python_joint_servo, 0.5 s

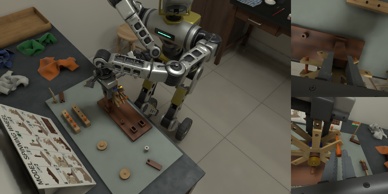R joints 137 -8 -123 125 -101 94 120, 399 -74 180, 80 -45 -40, -22 -83 51, 11. L joints 94 -2 -80 60 87 -100 49, 499 -53 145, 3 0 -100, -22 -97 -1, 25. Torso joints 305. Base. Camera 944 473 938, -52 -36 -77, -59 81 2
right.servo_j([2.385, -0.141, -2.143, 2.190, -1.764, 1.638, 2.091])
right.gripper.move(0.011)
left.servo_j([1.639, -0.042, -1.399, 1.047, 1.523, -1.738, 0.863])
left.gripper.move(0.025)
torso.move(0.305)
base.move(0.000, 0.000, 0.000)

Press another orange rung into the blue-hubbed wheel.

right.servo_j([2.379, -0.110, -2.216, 2.143, -1.826, 1.577, 2.033])
right.gripper.move(0.000)
left.servo_j([1.631, -0.036, -1.400, 1.061, 1.527, -1.740, 0.864])
left.gripper.move(0.000)
